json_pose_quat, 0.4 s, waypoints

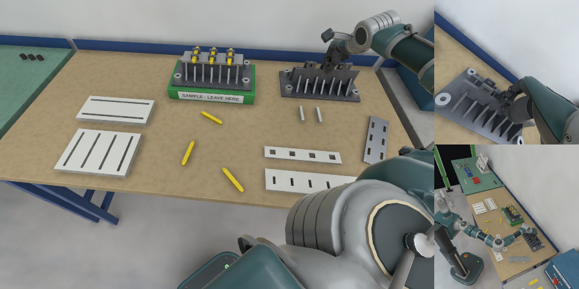R 395 -729 97, 2 -6 -100, 75 -66 6, 1, tips 15 39 124, 23 54 126, 7 55 125, -10 43 56, -22 42 51. Base. Head -35 56. Camera 110 -49 542, 46 -32 -83, -57 -82 0
{"arm": {"position": [0.395, -0.729, 0.097], "rotation": [0.033, 0.911, 0.411, -0.003], "gripper": 0.001, "thumb": [0.015, 0.039, 0.124], "index": [0.023, 0.054, 0.126], "middle": [0.007, 0.055, 0.125], "ring": [-0.010, 0.043, 0.056], "little": [-0.022, 0.042, 0.051]}, "base": [0.000, 0.000, 0.000], "head": [-0.610, 0.977]}

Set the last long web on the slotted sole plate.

{"arm": {"position": [0.395, -0.728, 0.089], "rotation": [0.063, 0.910, 0.410, 0.008], "gripper": 0.000, "thumb": [0.017, 0.060, 0.116], "index": [0.021, 0.042, 0.120], "middle": [0.006, 0.047, 0.121], "ring": [-0.010, 0.043, 0.055], "little": [-0.021, 0.040, 0.052]}}
